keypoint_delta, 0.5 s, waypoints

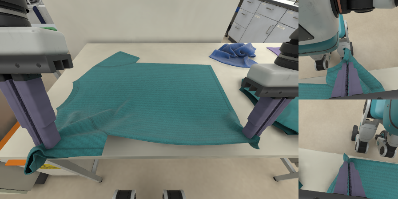R 258 274 133, 0 97 -26, -100 0 -2, 4. L -179 199 83, 1 91 -42, -100 0 -2, 4. Base. Head 0 49. Camera 1180, 0 75 66, 100 0 0

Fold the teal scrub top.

R500503507495496487504496487 L501488499505496493496496492 B500500500
